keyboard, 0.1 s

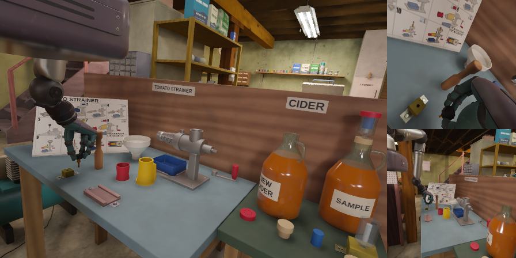R -359 266 658, 2 100 -7, 32 6 95, 18, tips 14 29 124, 24 62 126, 7 62 125, -10 43 56, -22 42 51. Camera 1110, 2 21 98, 100 -9 0

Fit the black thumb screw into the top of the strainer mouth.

> d20 r10 w6 k3 q1 x15
